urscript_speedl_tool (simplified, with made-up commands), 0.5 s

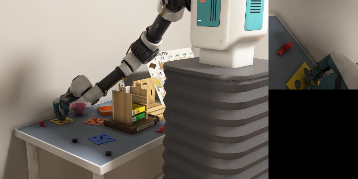R -336 496 1454, -6 97 25, -87 -17 46, 3, tips 14 38 124, 24 54 126, 6 59 126, -9 41 62, -21 39 56. Base. Camera 516, 0 24 97, 100 1 0

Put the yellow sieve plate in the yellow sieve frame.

speedl(in_tool([0.043, 0.013, -0.115, -0.10, 0.05, -0.11]), a=5)
rq_move(255)
set_thumb([0.000, 0.000, 0.000])
set_index([0.000, 0.000, 0.000])
set_middle([0.000, 0.000, 0.000])
set_ring([-0.002, 0.001, -0.004])
set_little([0.000, 0.002, -0.001])
set_base([0.000, 0.000, 0.000])
